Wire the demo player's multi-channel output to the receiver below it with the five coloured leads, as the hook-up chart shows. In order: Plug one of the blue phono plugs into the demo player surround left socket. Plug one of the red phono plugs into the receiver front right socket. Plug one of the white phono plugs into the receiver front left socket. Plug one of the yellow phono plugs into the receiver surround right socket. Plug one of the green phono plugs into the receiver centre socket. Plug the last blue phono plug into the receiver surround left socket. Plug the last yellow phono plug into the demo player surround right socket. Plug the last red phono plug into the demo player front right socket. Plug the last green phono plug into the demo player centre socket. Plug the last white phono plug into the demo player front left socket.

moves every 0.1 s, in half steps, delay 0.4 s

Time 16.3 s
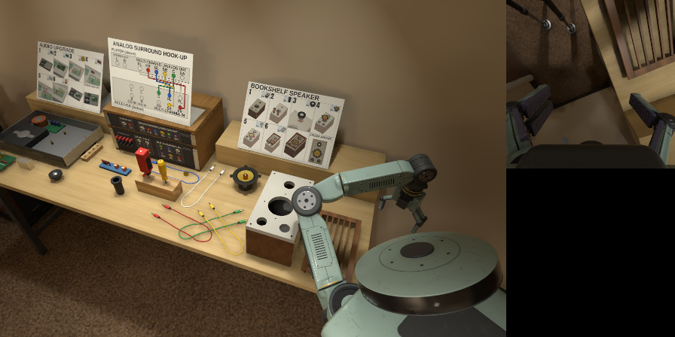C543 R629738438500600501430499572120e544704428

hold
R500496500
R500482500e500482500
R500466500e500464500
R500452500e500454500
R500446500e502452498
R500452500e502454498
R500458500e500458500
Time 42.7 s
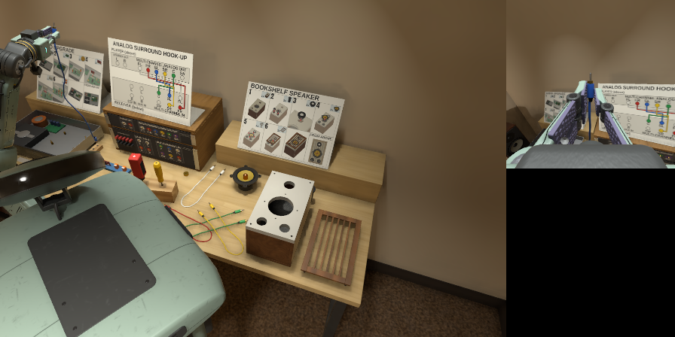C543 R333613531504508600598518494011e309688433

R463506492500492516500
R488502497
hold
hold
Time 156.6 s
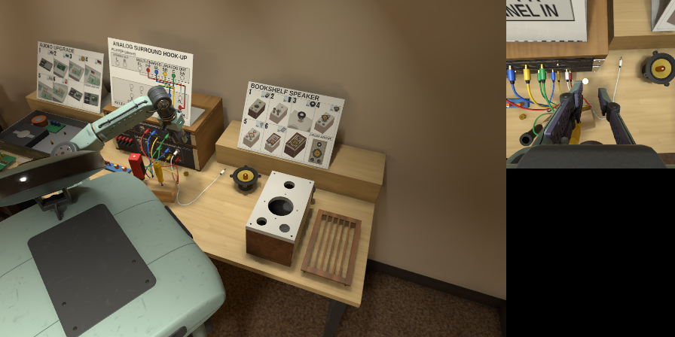C543 R430720530513594530591500459026e348692468

R564580533496506500500e564538519
R549582543498504500500e554540514
R537578546498504502500e551536510
R523564540
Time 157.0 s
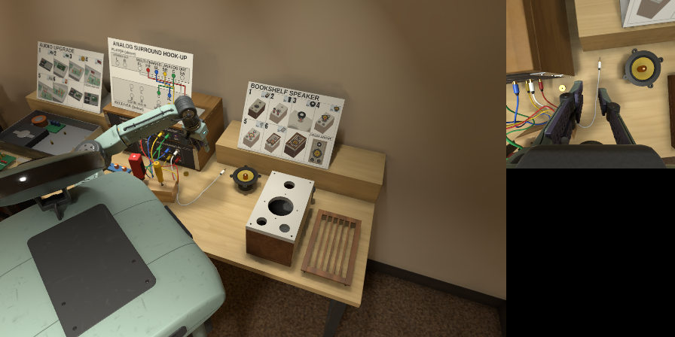C543 R452730528514596526588500452026e365696474

R513546531500502500500
R506522517
hold
hold
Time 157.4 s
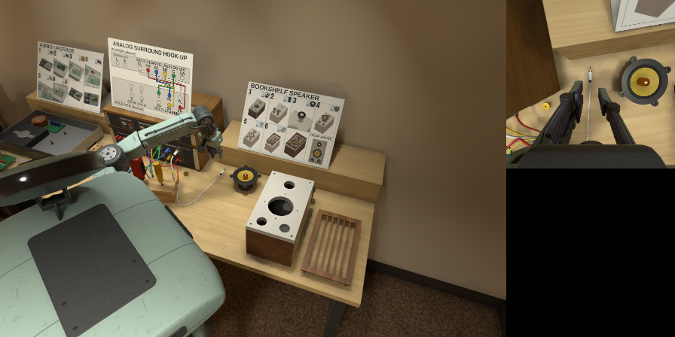C543 R463747536513597522586500449026e378705478

hold
hold
R500500500
Re502474496
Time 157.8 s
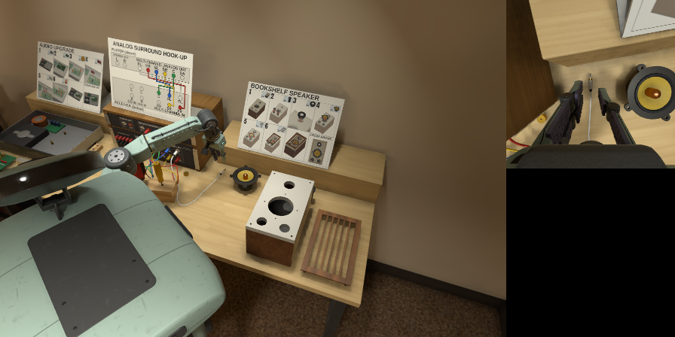C543 R465753540513597522586500448026e382708479

Re501450490
Re504440485
Re506444483
Re510444481
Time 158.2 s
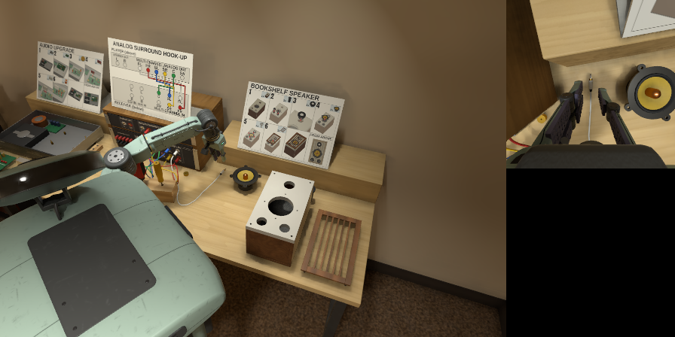C543 R465753540514597522586500448026e381708479

Re516446480
Re520446478
Re520452478
hold
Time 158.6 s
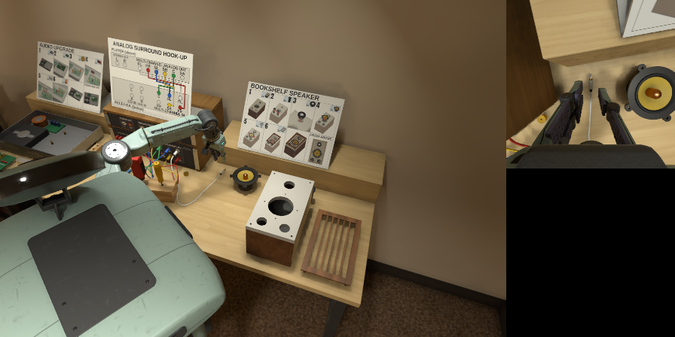C543 R465754540513597522586500448026e382697476

hold
hold
R500522500
R502544500500498500500e495526513
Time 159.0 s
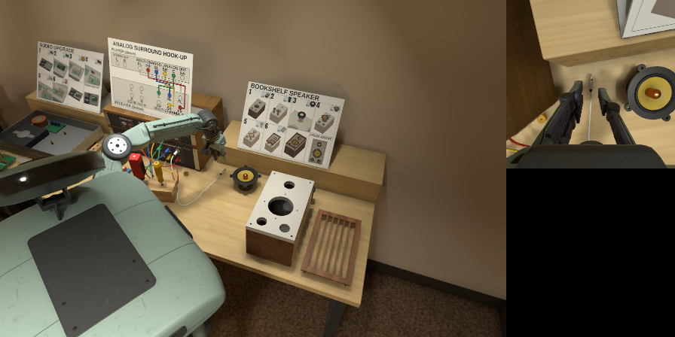C543 R465753540514596522586500448026e386686471

R502566500500496500500e490546521
R502576500500496500500e487562526
R500570500e486558522
R500558500
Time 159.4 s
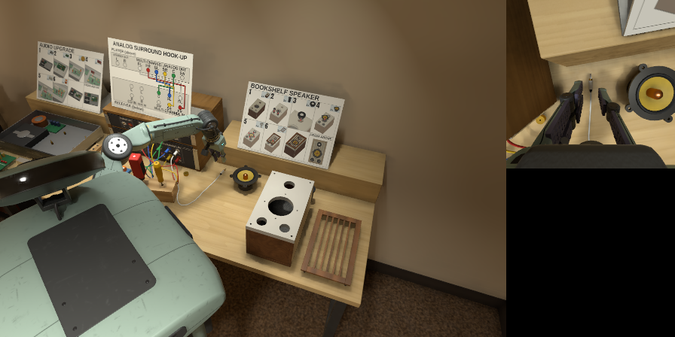C543 R465756540514597522586500448026e386686471

R502540500
R500532500
R500518500
hold
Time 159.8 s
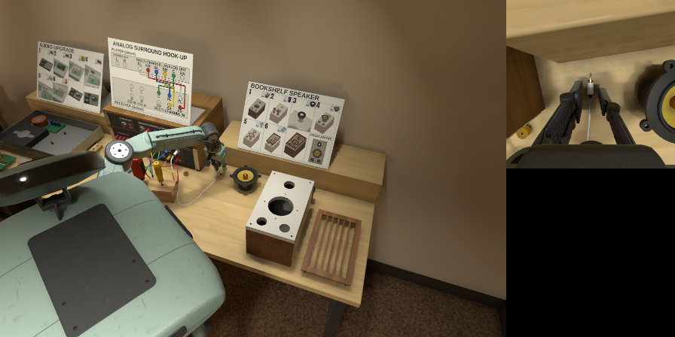C543 R466770540513597522587500450026e384697476

hold
R500504500500498500474
hold
hold
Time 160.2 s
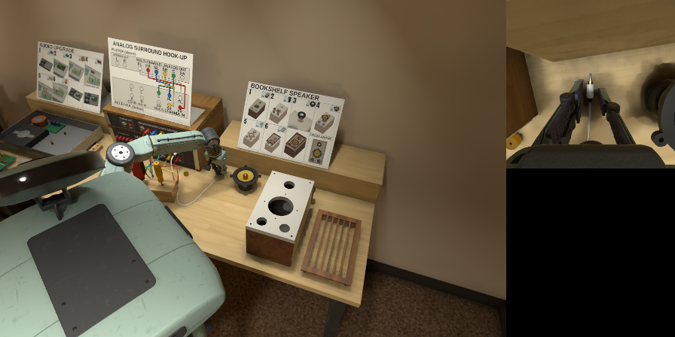C543 R466775540513597523587500450026e384701477

hold
hold
hold
hold
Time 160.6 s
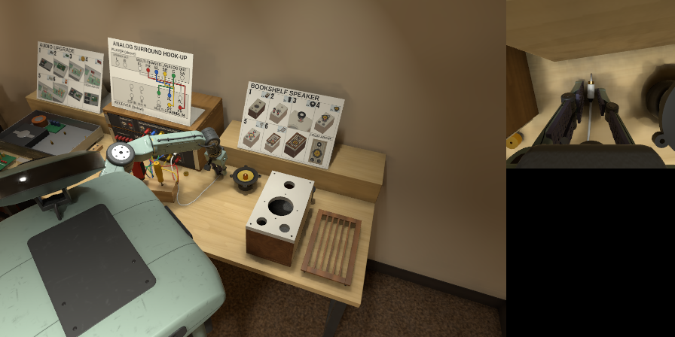C543 R465775541512596523587501451020e384701477

hold
hold
hold
R500478496
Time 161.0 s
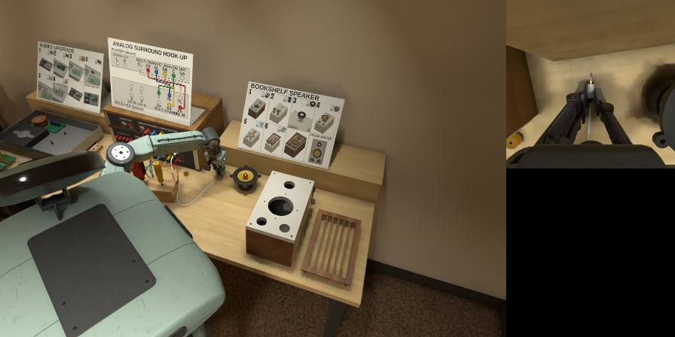C543 R465776540512597523587501451011e384701477

R499450492
R492418487
R488400479e471476493
R478392468502496500500e453492497
R469392459504494498500e441498498
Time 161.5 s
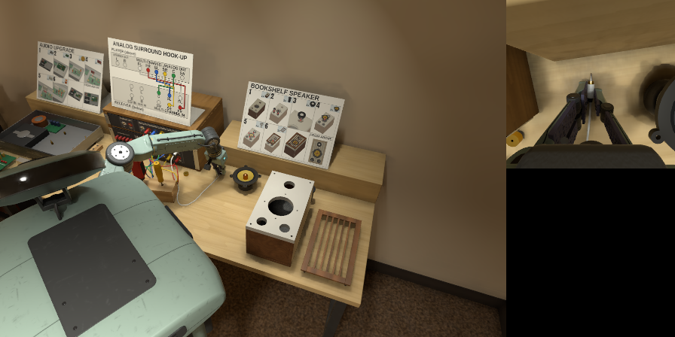C543 R466773540513596523587500451011e383700477

R456394451506492497500e433496493
R444398448506488497500e431498492
R427404460506486497500e428492486
R409410478506482497500
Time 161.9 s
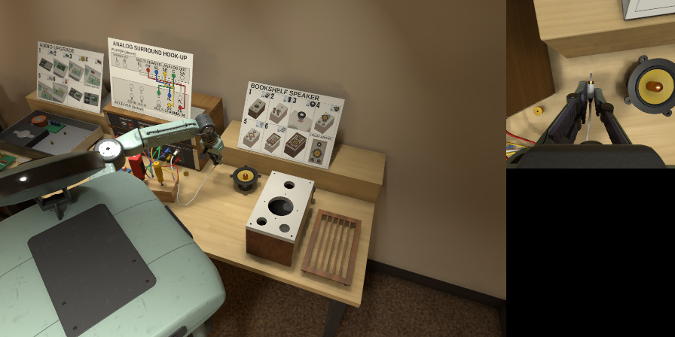C543 R462752534513596525588500452011e377695475

R396428501504482498500e425494478
R384442523502480498500e429506480
R380458539500482500500
R380468545500486502500
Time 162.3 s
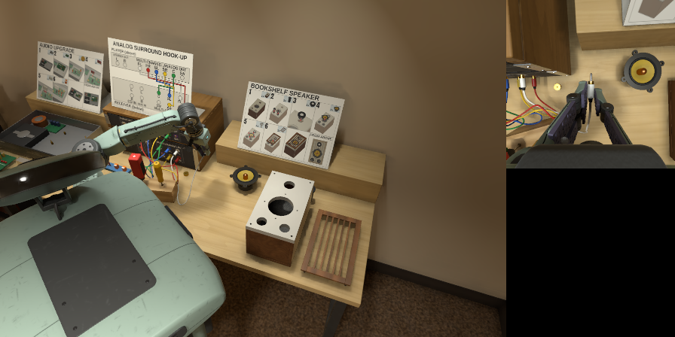C543 R449730525514594531592500460011e361694473

R377478550498492502500
R375488554496496502500e449506477
R381498555494502503500e458508481
R381504555494506503500e466512486
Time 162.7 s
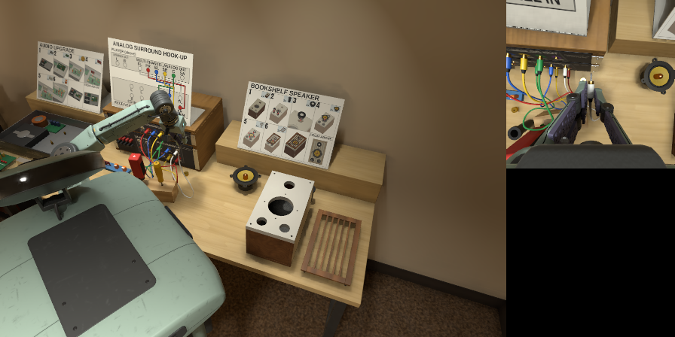C543 R425719530510593534596500472011e346693468

R389508551494508503500e475512489
R393510548494508503500e481500488
R399510547494508503500e489500493
R406514545496506502500e496506500
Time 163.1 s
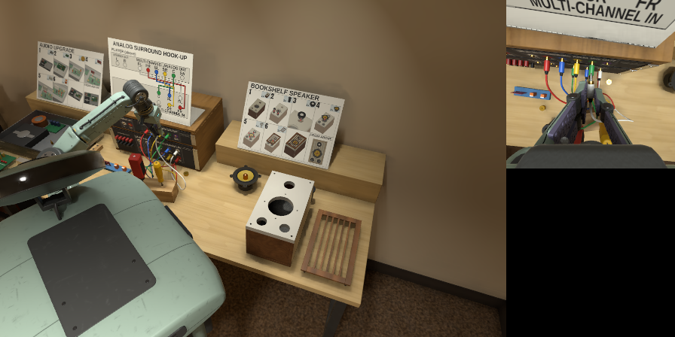C543 R399717540509595531596500473011e336694463

R438532537498504502500e499518506
R467546530e499524510
R492550519500502502500e497522506
R499544508e492520503
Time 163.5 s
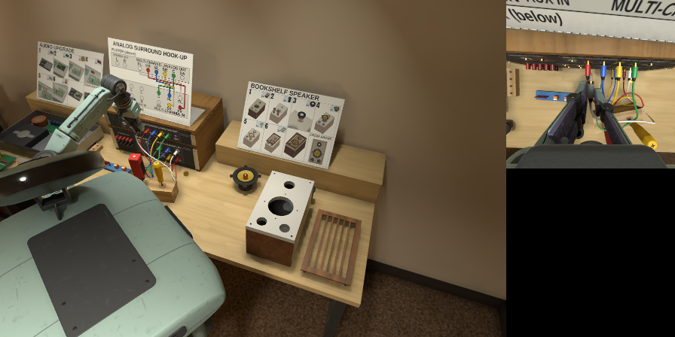C543 R377719550510596526594499467011e332696461

R500526502
R500510500
hold
hold
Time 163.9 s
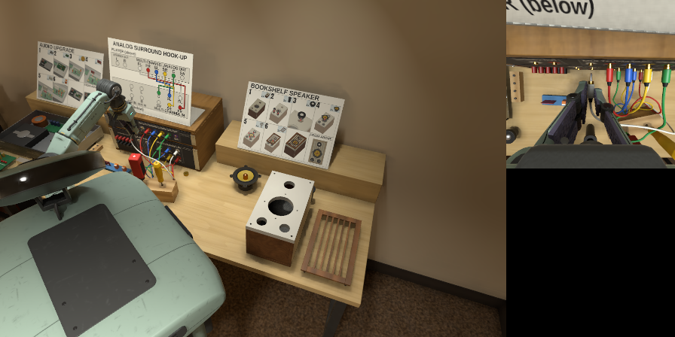C543 R371728556510596525594500465011e331700462

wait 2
R505498508
R508498513
R508500515
R506500513
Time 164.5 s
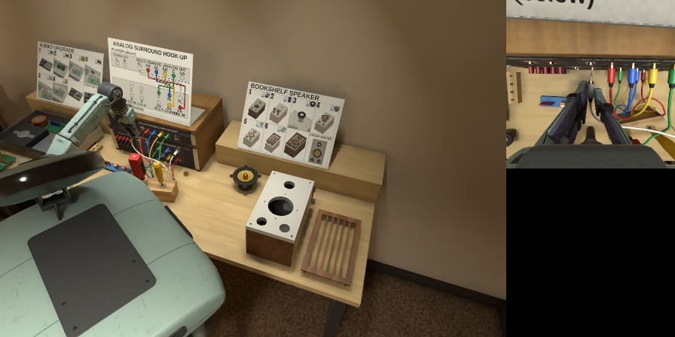C543 R371730556510596525594500465011e330702462

R503500512
R503500512
R508500515
R510500517
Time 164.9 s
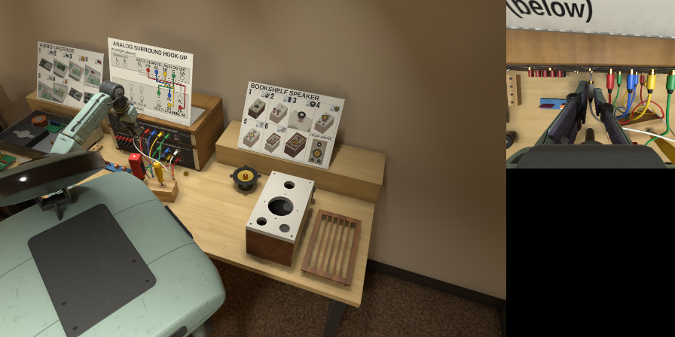C543 R372730558510596525594500465011e333702464

R510500517
R510500519
R508502517504500500500
hold
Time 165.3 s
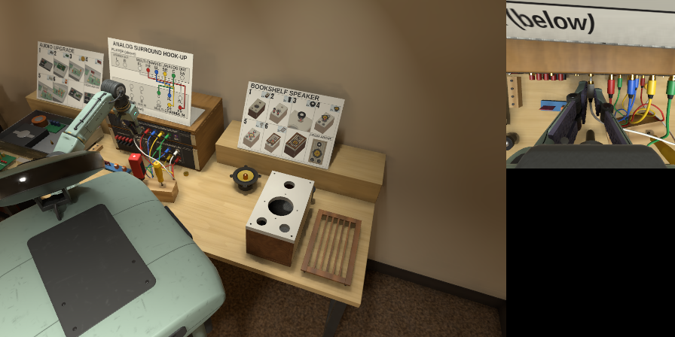C543 R372730560509596525594500465011e336702466

hold
R502500504
R500500498
R500500496
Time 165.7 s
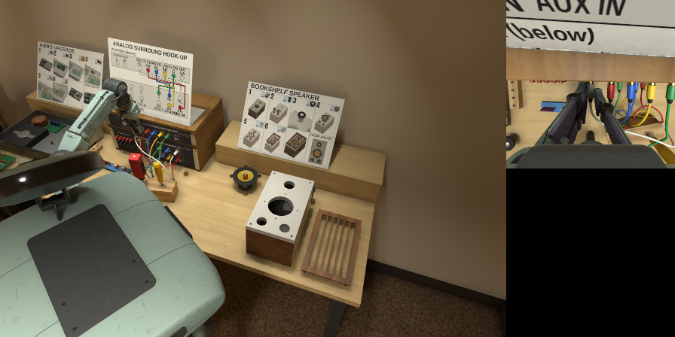C543 R373730562509597524594500465011e339701467

hold
hold
R502498500498500500511
hold
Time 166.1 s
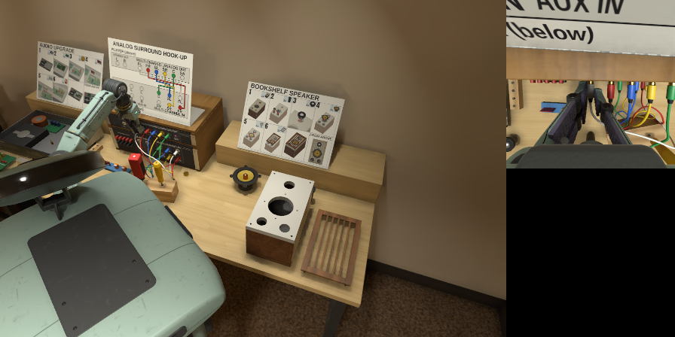C543 R373730562509596525594500466011e338701467

R502500500
hold
hold
hold
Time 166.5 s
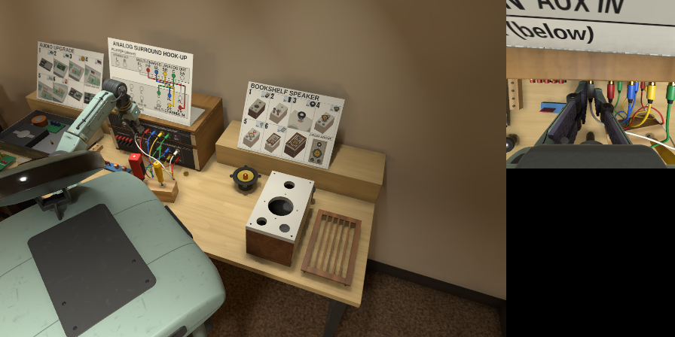C543 R373730562509596525594500466013e338702467

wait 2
R497476492
R494452481502500498500
R490426463506500497500e473464473
R492418447510500497500e455462459
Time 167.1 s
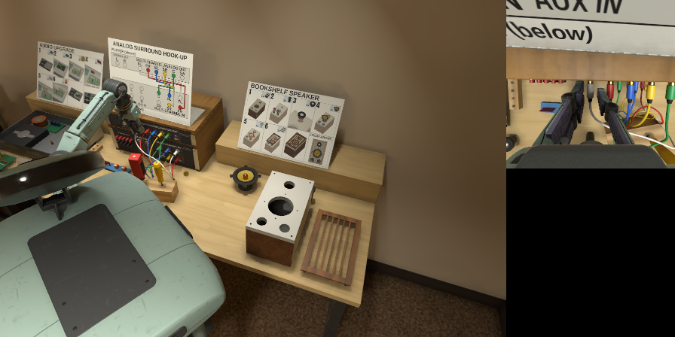C543 R373730562509596525594500466022e338702467

R495416422517502494500e423472436
R501428401525502489527e401492420
R506442389531502487500e393508407
R511452384530502485540e405516406
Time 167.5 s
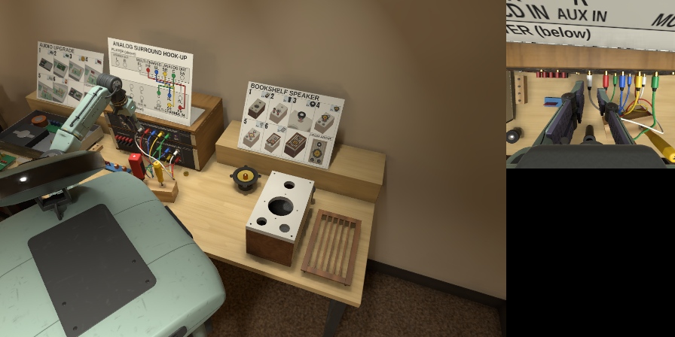C543 R372718556510595528594500466022e335698464

R513462384531502487540e418526411
R514472392527500487540e433530419
R513480414521500490540
R510488441513502492540
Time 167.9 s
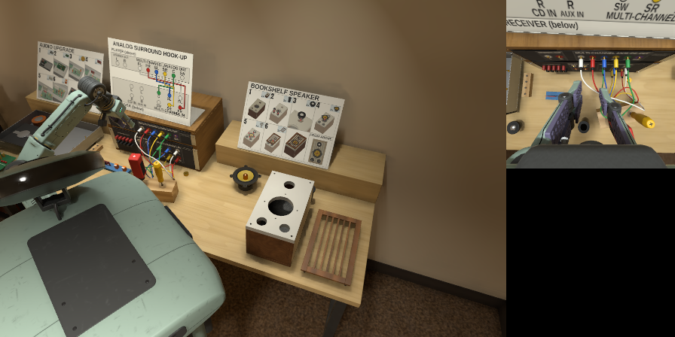C543 R373704536516587546594501465033e317695448

R504494467506502495540
R501500490500502498540
R500500500498500498538
hold
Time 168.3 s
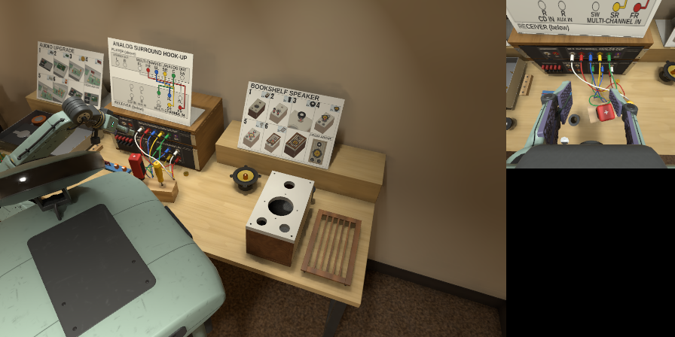C543 R376698515522576562594501465068e303699430

hold
hold
hold
hold
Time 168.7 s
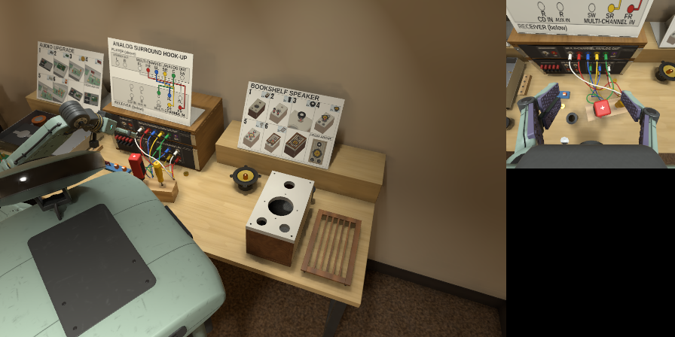C543 R376698513524574562594500465103e301701428

hold
hold
hold
hold
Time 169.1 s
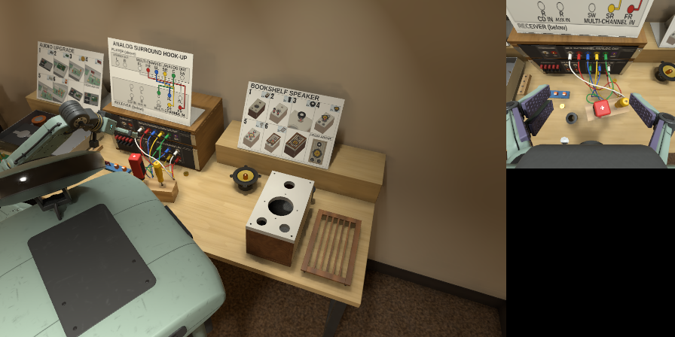C543 R376698513524575562594500465119e301701428

hold
hold
hold
hold
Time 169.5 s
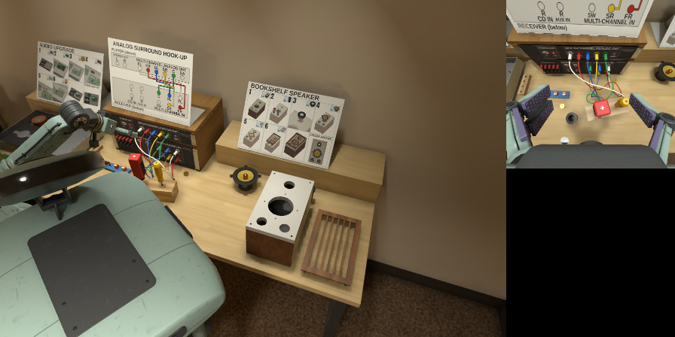C543 R376698513524575562594500465119e301701428

hold
hold
hold
hold
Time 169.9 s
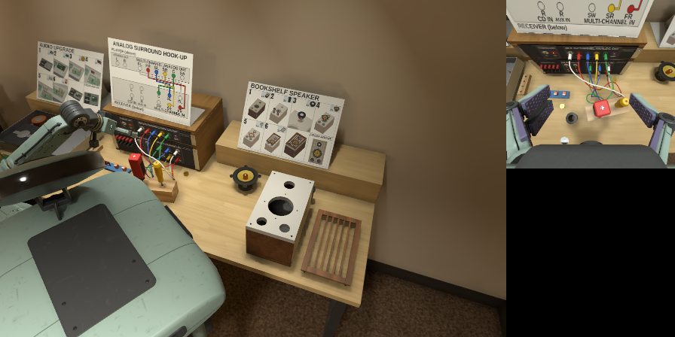C543 R376698513524575562594500465119e301701428

done
